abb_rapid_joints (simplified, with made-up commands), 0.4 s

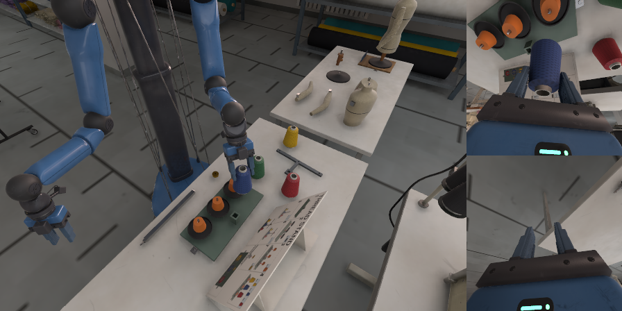R joints 46 14 88 5 -91 -22, 428 -553 136, 20 -8 -98, 39 92 1, 40. L joints -19 17 95 -3 -90 6, 581 49 210, 37 -8 -92, 21 98 0, 58. Torso joints 759. Base. Camera 1013 -263 884, -57 36 -74, 55 84 -1
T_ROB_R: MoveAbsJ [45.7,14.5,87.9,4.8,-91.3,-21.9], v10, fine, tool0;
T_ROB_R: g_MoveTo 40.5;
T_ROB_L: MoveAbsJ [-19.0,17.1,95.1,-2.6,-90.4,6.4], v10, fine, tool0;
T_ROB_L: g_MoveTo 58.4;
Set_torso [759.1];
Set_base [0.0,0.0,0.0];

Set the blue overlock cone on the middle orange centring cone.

T_ROB_R: MoveAbsJ [46.2,14.2,88.4,5.1,-91.5,-22.3], v40, fine, tool0;
T_ROB_L: MoveAbsJ [-19.3,16.7,96.3,-2.8,-90.9,6.6], v50, fine, tool0;
T_ROB_L: g_MoveTo 43.7;
Set_base [4.0,1.5,0.1];
